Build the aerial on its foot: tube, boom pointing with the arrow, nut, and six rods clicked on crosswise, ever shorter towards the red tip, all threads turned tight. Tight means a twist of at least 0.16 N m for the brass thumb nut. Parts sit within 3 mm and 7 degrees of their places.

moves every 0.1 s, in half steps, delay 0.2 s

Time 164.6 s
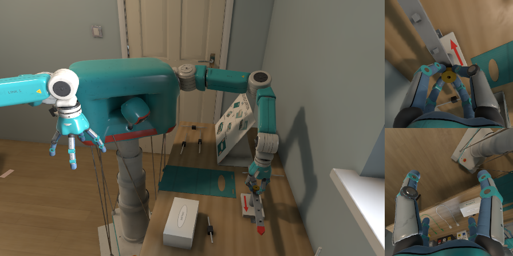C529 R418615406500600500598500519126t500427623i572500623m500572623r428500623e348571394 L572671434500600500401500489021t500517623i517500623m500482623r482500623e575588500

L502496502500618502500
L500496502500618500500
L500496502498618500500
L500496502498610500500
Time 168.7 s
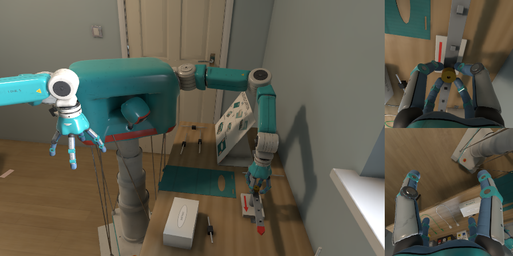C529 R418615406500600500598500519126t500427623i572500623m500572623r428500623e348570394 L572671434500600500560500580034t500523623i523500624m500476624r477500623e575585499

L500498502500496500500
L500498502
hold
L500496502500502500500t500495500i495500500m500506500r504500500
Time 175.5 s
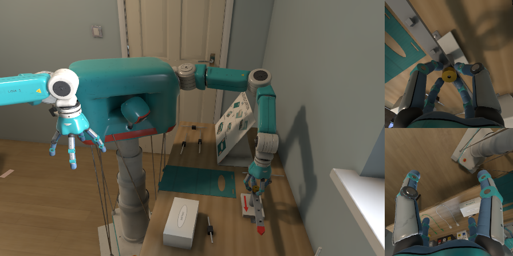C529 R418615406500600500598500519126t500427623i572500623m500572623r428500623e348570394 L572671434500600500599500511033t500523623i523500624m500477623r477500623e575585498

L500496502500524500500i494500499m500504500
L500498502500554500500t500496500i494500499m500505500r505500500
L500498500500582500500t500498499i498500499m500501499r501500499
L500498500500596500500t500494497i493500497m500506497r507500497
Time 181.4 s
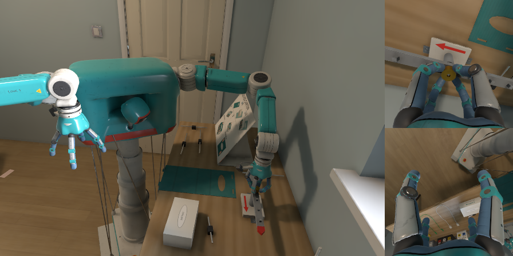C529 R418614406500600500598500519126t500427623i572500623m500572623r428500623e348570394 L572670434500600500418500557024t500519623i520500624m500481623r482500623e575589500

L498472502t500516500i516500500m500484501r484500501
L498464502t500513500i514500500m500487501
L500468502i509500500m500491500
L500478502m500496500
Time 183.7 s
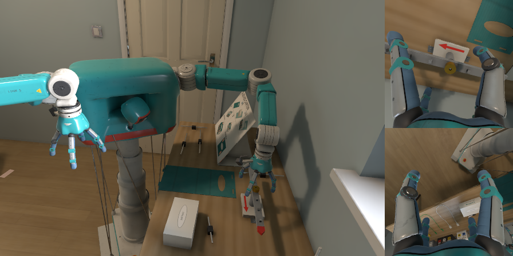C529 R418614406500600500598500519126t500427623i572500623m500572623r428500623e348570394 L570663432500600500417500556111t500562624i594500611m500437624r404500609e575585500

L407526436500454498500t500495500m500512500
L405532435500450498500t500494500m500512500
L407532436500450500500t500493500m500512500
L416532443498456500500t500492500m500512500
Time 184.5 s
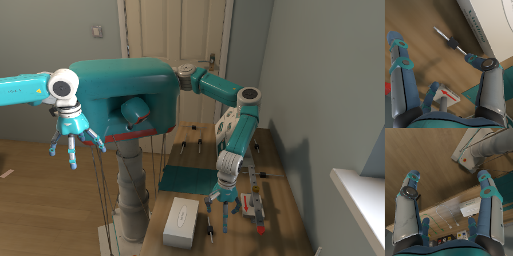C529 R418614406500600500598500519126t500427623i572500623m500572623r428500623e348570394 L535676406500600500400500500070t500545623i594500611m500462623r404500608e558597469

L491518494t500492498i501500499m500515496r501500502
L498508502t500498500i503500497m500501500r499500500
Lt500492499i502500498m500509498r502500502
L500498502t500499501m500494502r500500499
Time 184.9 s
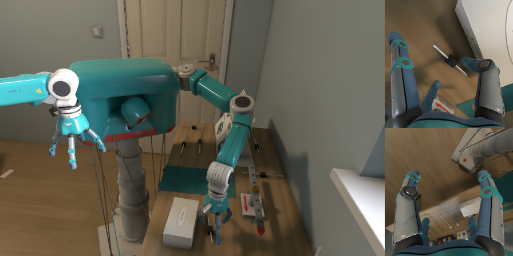C529 R418615406500600500598500519126t500427623i572500623m500572623r428500623e348571394 L529682402500600500400500493056t500538623i593500611m500469622r404500608e553602464

hold
Lt500501501i502500498r498500498
Lr498500498
Li502500498r498500498
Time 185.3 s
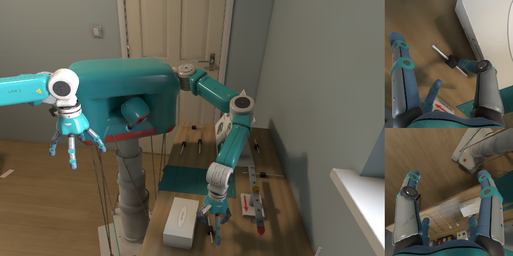C529 R418614406500600500598500519126t500427623i572500623m500572623r428500623e348571394 L529683402500600500400500493051t500533623i592500612m500469623r407500611e553602464

Li502500498
Lr498500498
L500504502i503500497r498500498
L500512502r496500496
L500518502
L500520502
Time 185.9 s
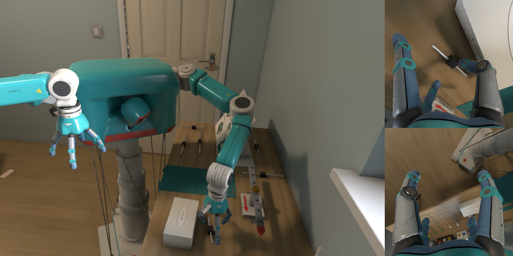C529 R418614406500600500598500519126t500427623i572500623m500572623r428500623e348571394 L529684402500600500400500493054t500534623i590500614m500467623r408500613e553602464

L500520502
L498518502500498500500
L500512502
L500506500
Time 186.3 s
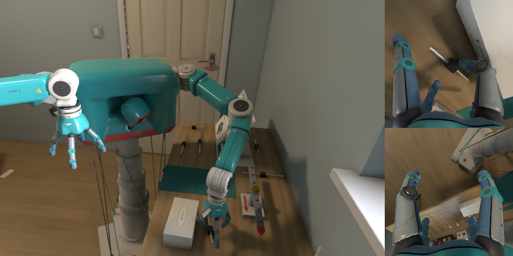C529 R418614406500600500598500519126t500427623i572500623m500572623r428500623e348571394 L529688402500600500400500493054t500534623i590500614m500467623r408500612e551605464

L500502500
L500502502
hold
hold
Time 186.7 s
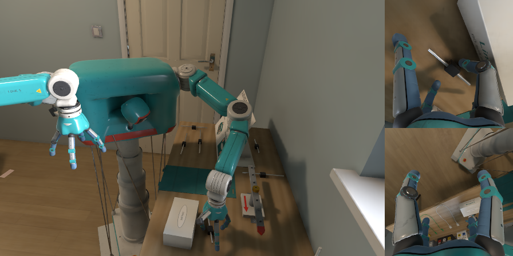C529 R418614406500600500598500519126t500427623i572500623m500572623r428500623e348571394 L529691402500600500400500492054t500534623i590500614m500467623r408500612e551607464

hold
Lt500495500i506500495m500505500
hold
Lt500495500i506500495m500505500
Lt500495500m500506500
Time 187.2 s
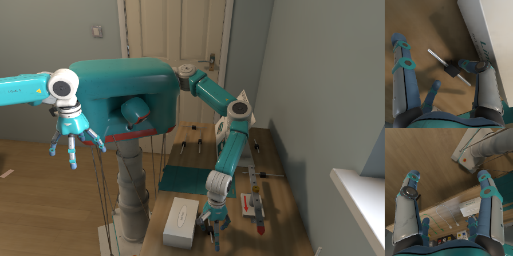C529 R418614406500600500598500519126t500427623i572500623m500572623r428500623e348571394 L529691402500600500400500492049t500531623i592500613m500469623r408500612e551607464

Lt500495500m500505500
Lt500495500m500506500
Lt500495500m500506500
Lt500495500m500506500
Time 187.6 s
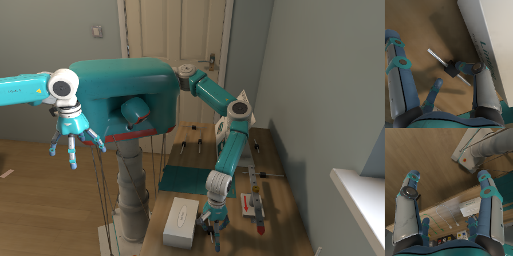C529 R418614406500600500598500519126t500427623i572500623m500572623r428500623e348571394 L529691402500600500400500492037t500525623i596500609m500475623r408500612e551607464

Lt500495500m500506500
Lt500495500m500506500
Lt500495500m500506500
Lt500495500m500506500
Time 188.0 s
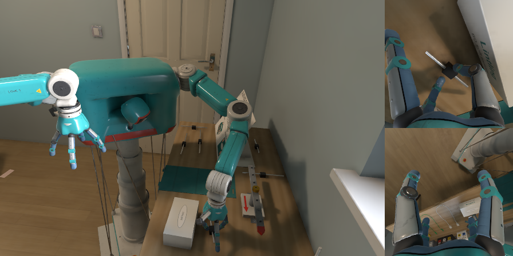C529 R418614406500600500598500519126t500427623i572500623m500572623r428500623e348571394 L529691402500600500400500492025t500519623i596500608m500481624r408500612e551607464

Lt500494500m500506500
Lt500493497m500511495
Lt500481487i497500502m500529479r498500499
Lt500471476i495500504m500540461r501500501
Lt500468472i495500504m500541456r504500503
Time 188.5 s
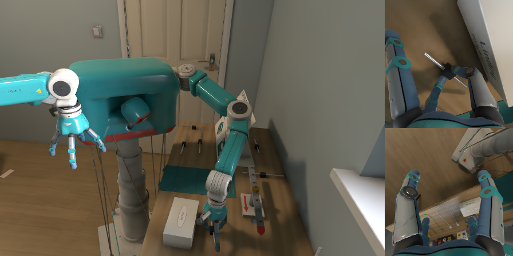C529 R418614406500600500598500519126t500427623i572500623m500572623r428500623e348571394 L529691402500600500400500492016t500515624i596500608m500485625r408500612e551607464

Lt500468474i495500504m500541458r506500504
L498498502t500469475i495500504r506500504
Li495500504r506500504
L500500500i494500504r506500504
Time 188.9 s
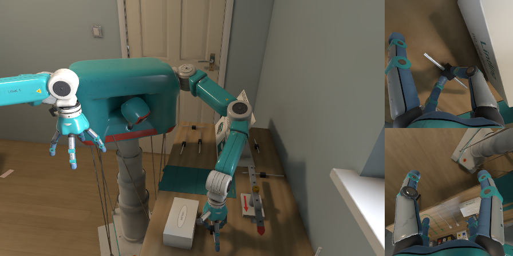C529 R418614406500600500598500519126t500427623i572500623m500572623r428500623e348571394 L529691402500600500400500492013t500513622i591500613m500487623r411500614e551607464

hold
L500500502i495500503r505500503
Li495500503
L500502502
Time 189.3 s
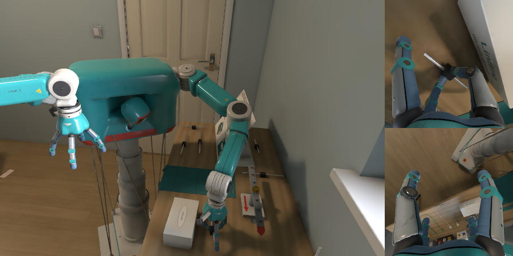C529 R418614406500600500598500519126t500427623i572500623m500572623r428500623e348571394 L529692402500600500400500492013t500513622i585500617m500487623r418500619e550607464

hold
hold
hold
hold
hold
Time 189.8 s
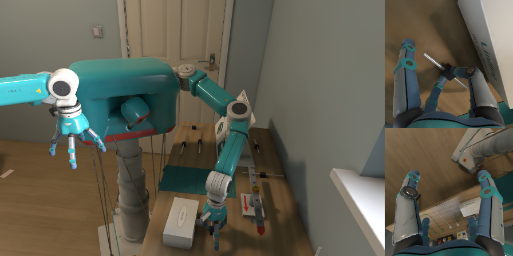C529 R418614406500600500598500519126t500427623i572500623m500572623r428500623e348571394 L529692402500600500400500492013t500513622i580500620m500487623r420500621e550607464

L500488502
L500474502
L506456499498492500500
L512444500498482500500
L523440498500466500500
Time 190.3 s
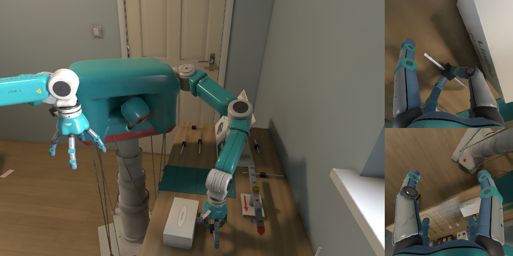C529 R418615406500600500598500519126t500427623i572500623m500572623r428500623e348571394 L529688402500600500400500491013t500513622i580500620m500487623r420500621e551606464

L533442495502450500500
L546446494502436500500
L556448493500428500500
L566450491498422500500
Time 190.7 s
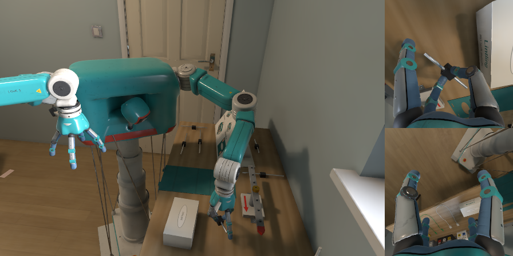C529 R418614406500600500598500519126t500427623i572500623m500572623r428500623e348571394 L535676401500600500408500462013t500513622i580500620m500487623r420500621e555599466

L573454490500418500500
L575460490500422498500
L566466491500430498500e500480500
L560474492500440500500
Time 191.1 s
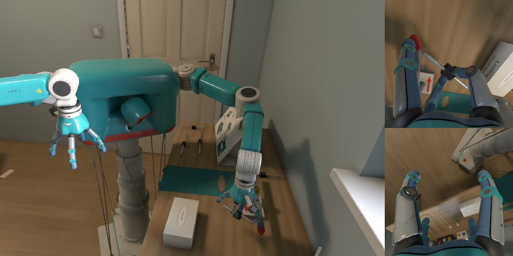C529 R418614406500600500598500519126t500427623i572500623m500572623r428500623e348571394 L551666399500600500446500416013t500513622i580500620m500487623r420500621e558594468

L554482493500454500500
L545496495500470498500i499500500m500542457
L537506496500482498500
L521512497
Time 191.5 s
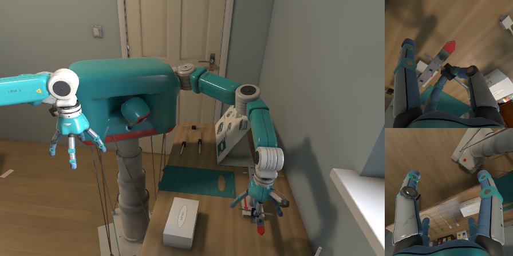C529 R418614406500600500598500519126t500427623i572500623m500572623r428500623e348570394 L564662397500600500484500401013t500513622i580500620m500487623r420500621e557592468

L508512499i497500501
L502506500
hold
hold
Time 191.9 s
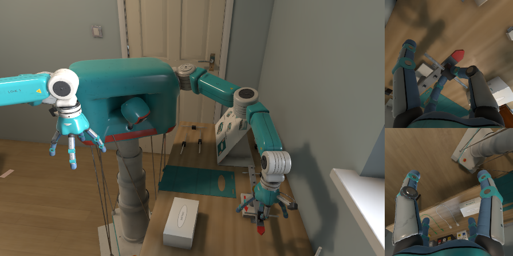C529 R418615406500600500598500519126t500427623i572500623m500572623r428500623e348570394 L568665397500600501489501401013t500513622i577500621m500487623r420500621e556594466

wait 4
L500502502500498500500
L500506502
L500506502
L500506502
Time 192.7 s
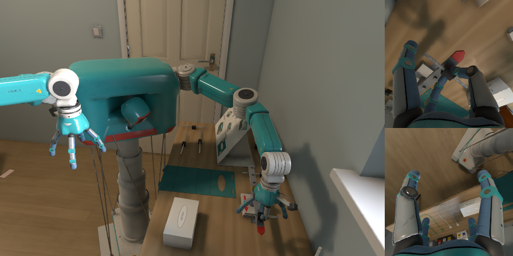C529 R418614406500600500598500519126t500427623i572500623m500572623r428500623e348570394 L568666397500600501490501401013t500513622i576500621m500487623r420500621e555595466

L500508502
L500508502
L500508502
L498508502
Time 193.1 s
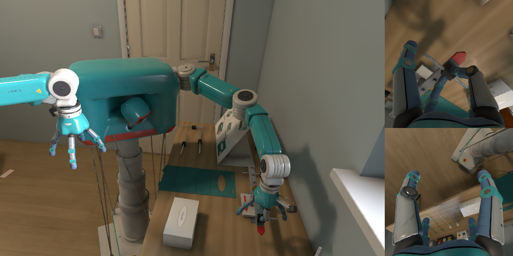C529 R418614406500600500598500519126t500427623i572500623m500572623r428500623e348570394 L568668397500600501490501400013t500513622i576500621m500487623r420500621e555596465

L498504502
hold
hold
L500500502
L500504502
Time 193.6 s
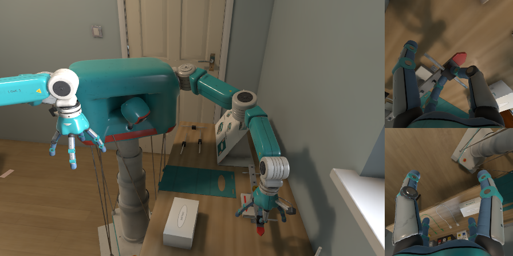C529 R418614406500600500598500519126t500427623i572500623m500572623r428500623e348570394 L568669397501600501490501400013t500513622i576500621m500487623r420500621e554597465

L500508502
L500512502
L499518504
L499522504
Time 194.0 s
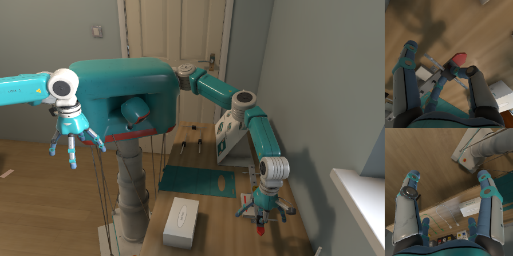C529 R418614406500600500598500519126t500427623i572500623m500572623r428500623e348570394 L568670397501600500490500400013t500513622i576500621m500487623r420500621e554598465

L499526504
L499530504
L499532504
L499532504m500541459
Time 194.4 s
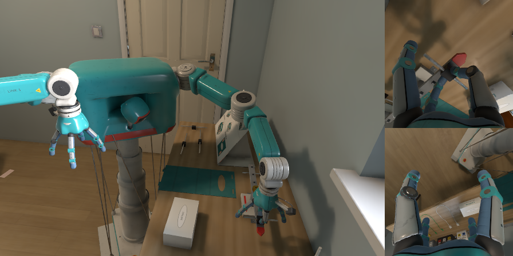C529 R418614406500600500598500519126t500427623i572500623m500572623r428500623e348570394 L568670396501600500490500400013t500513622i576500621m500487622r420500621e554598465

L499536504
L502500498500500500500
hold
hold
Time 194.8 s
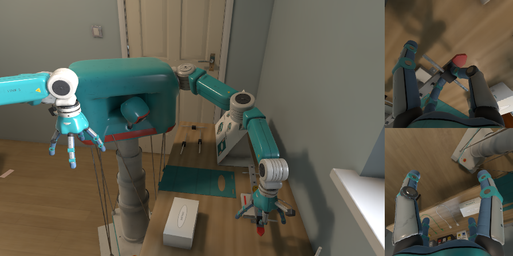C529 R418614406500600500598500519126t500427623i572500623m500572623r428500623e348570394 L568671396501600500490500400013t500512622i576500621m500487622r420500621e553599464

hold
hold
hold
L500496500
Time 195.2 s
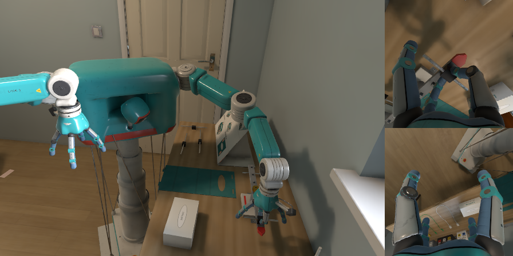C529 R418614406500600500598500519126t500427623i572500623m500572623r428500623e348571394 L568671396501600500490500400013t500512622i576500621m500486622r420500621e554599465

L500490500
L500486500
L498484500
hold
Lm500542458
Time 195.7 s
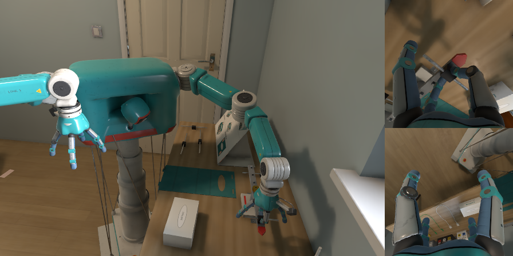C529 R418614406500600500598500519126t500427623i572500623m500572623r428500623e348570394 L569670396501600500490500400013t500512622i576500621m500486622r420500621e554598465

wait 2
L498492500t500483490m500527483
L498490500t500499500m500501500
Lt500501500m500499500
L498488500t500502499m500498499
L500480500t500503499m500498499
